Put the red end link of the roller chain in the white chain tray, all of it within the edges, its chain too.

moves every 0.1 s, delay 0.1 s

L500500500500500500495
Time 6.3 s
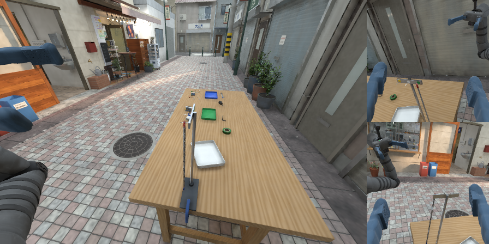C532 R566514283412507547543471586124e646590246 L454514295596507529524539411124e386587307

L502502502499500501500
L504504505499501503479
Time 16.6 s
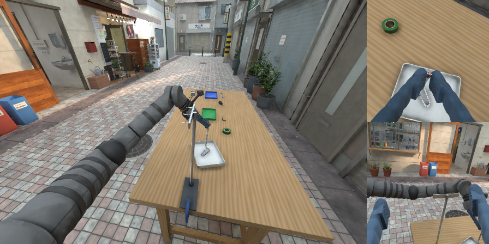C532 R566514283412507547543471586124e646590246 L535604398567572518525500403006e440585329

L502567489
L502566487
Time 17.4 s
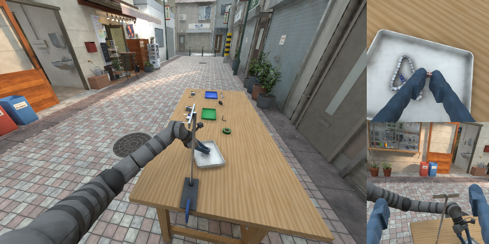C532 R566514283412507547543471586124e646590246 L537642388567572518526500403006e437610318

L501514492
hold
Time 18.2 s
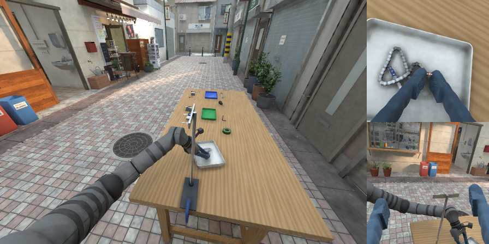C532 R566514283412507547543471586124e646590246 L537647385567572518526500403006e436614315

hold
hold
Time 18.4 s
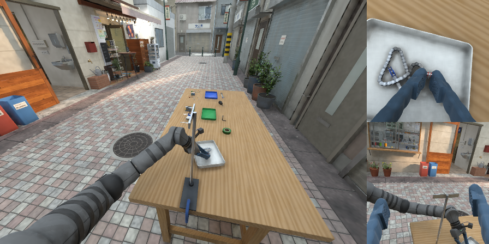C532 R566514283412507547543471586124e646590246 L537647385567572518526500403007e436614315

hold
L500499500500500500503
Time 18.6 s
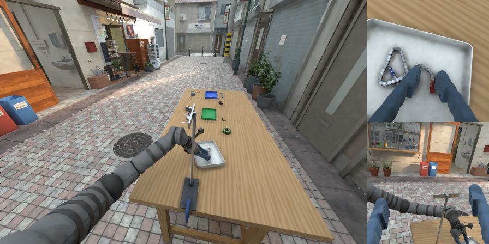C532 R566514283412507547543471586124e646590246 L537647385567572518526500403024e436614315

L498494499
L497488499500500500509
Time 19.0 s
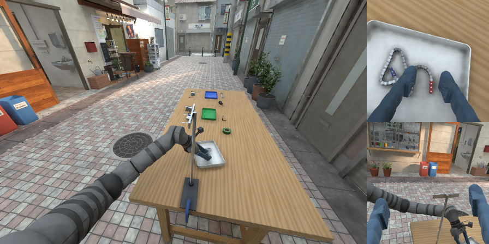C532 R566514283412507547543471586124e646590246 L537645385567572518526500403036e435613316

L483452496e482483509
L478446495e479480509
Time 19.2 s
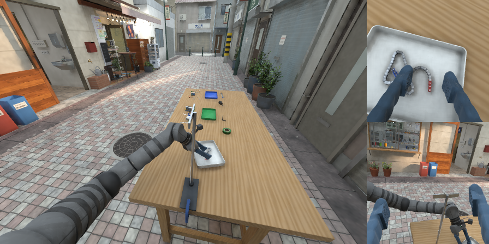C532 R566514283412507546543471586124e646590246 L535639385567572518526500403048e434612316

L477446494e479479509
L477451494e479479508
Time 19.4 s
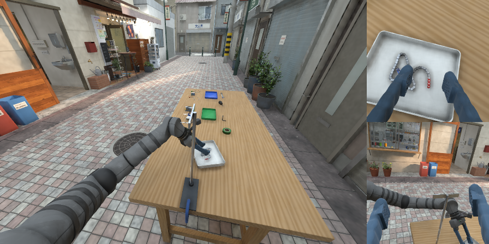C532 R566514283412507546543471586124e646590246 L531630384567572518526501403048e430609318

L481462495e484483506
L486473496
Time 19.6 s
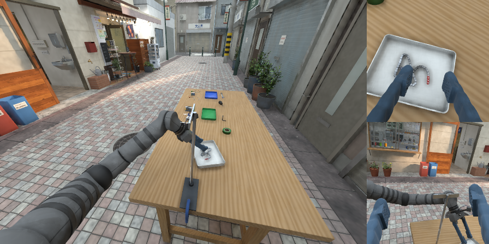C532 R566514283412507546543471586124e646590246 L529624383567572518526501403048e427605319

hold
hold
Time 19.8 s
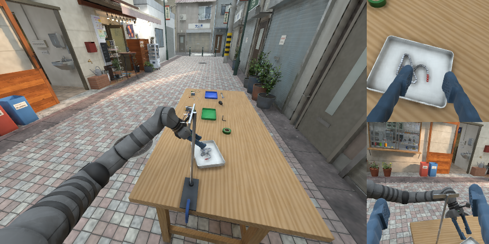C532 R566514283412507546543471586124e646590246 L526618382567572518526500403048e424603320

L499498500
hold
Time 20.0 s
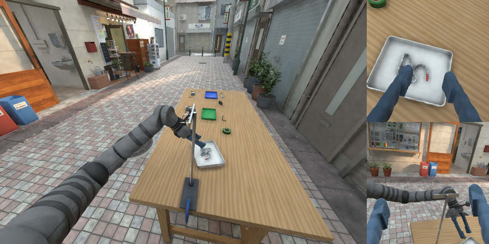C532 R566514283412507546543471586124e646590246 L525617382567572518526500403048e424602320

hold
hold
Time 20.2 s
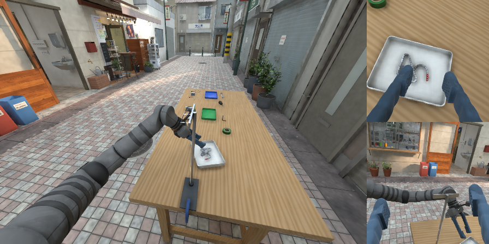C532 R566514283412507547543471586124e646590246 L525617382567572518526500403048e424602320

hold
hold
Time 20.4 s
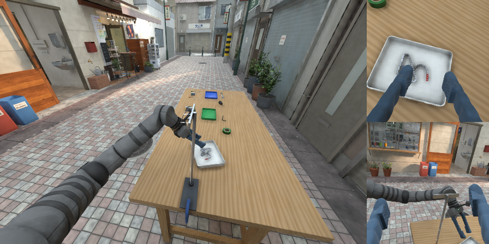C532 R566514283412507547543471586124e646590246 L525617382567572518526500403048e424602320

hold
hold
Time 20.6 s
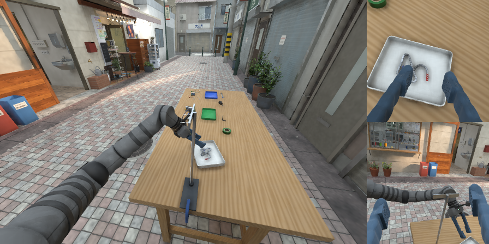C532 R566514283412507547543471586124e646590246 L525617382567572518526500403048e424602320

hold
hold
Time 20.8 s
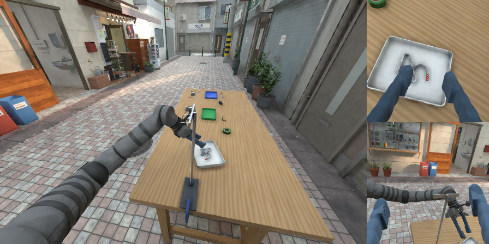C532 R566514283412507547543471586124e646590246 L525617382567572518526500403048e424602320

done
